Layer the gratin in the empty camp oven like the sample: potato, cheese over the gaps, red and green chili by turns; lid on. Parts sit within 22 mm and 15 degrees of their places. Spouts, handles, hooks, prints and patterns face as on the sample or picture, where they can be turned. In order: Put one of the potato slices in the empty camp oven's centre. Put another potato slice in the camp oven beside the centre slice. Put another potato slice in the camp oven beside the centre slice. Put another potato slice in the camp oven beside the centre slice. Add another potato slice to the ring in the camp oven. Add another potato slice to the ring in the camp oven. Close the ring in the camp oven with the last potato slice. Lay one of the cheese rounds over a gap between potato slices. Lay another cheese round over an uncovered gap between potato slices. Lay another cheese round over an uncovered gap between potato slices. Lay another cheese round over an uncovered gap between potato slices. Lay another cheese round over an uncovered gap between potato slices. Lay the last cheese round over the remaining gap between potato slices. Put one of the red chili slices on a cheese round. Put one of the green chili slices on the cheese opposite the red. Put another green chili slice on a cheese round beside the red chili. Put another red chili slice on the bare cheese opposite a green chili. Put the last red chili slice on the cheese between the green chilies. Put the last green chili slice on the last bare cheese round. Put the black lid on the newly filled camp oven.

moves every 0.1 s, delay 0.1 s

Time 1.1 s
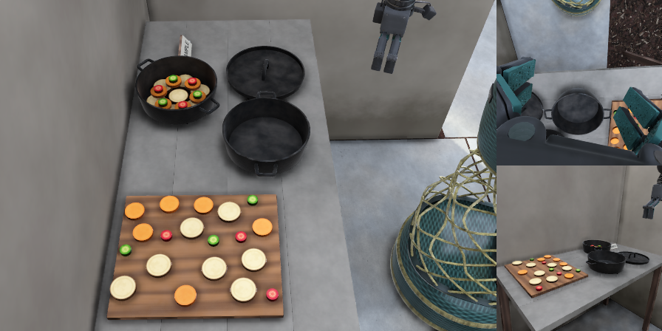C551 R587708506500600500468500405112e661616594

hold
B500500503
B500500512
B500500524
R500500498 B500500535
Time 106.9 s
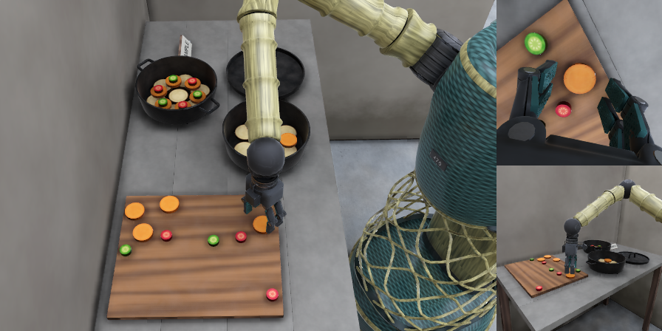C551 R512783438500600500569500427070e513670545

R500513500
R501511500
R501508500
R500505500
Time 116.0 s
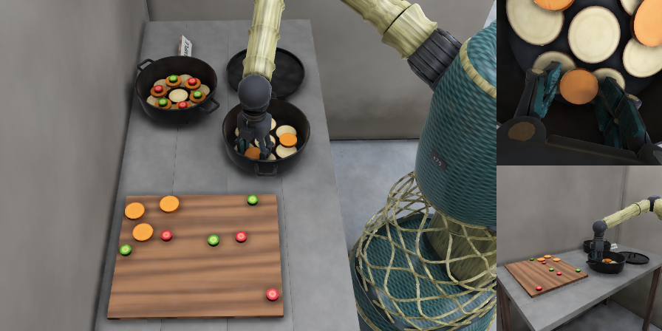C551 R506786496500600500586500449061e533689606

R501498500
R500488500
R500476499
R497462497e507491504
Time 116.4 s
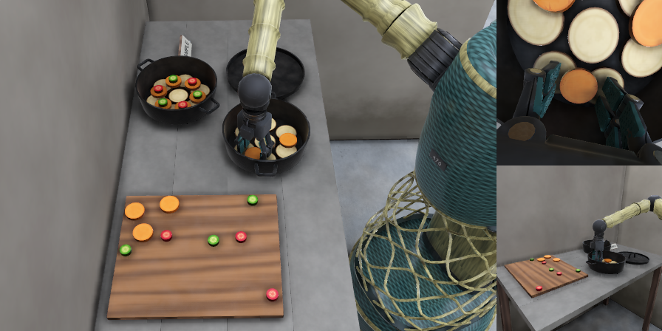C551 R506781496500600500586500449061e534687607

R491455493500499500500e504488499
R477463483500497500500e494482484
R464477473500496500500e484480468
R456491467500495500500e478483460
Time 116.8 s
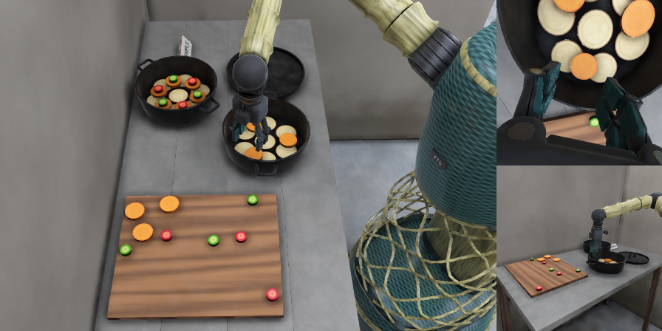C551 R499766491500600500587500451061e532680601

R455499468500494500500e476490458
R455504468500494500500e475495457
R456510468500494501500e475500457
R457514468500494501500e476504458
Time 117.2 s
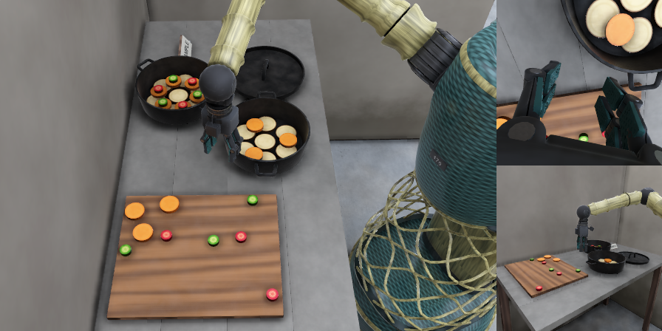C551 R480766477501600500591499459061e522677583

R458517469500495501500e477507459
R462519473500495501500e480510463
R466518476499495501500e483511467
R471516478499496501500e486511471
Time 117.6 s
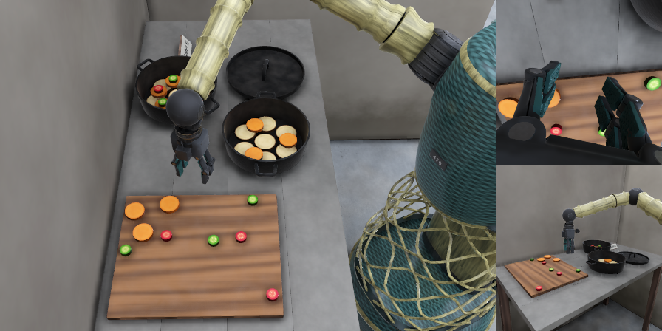C551 R461774463501600500594499467061e513681565

R475514481500497501500e488510474
R478512485500497501500e490510478
R482510487e493508483
R487508490500499501500e495506487
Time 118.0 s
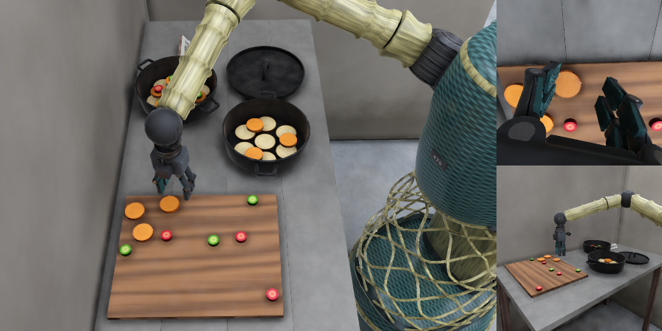C551 R452779455501600500596499471061e508685555

R491505493500499501500
R495502496
hold
hold
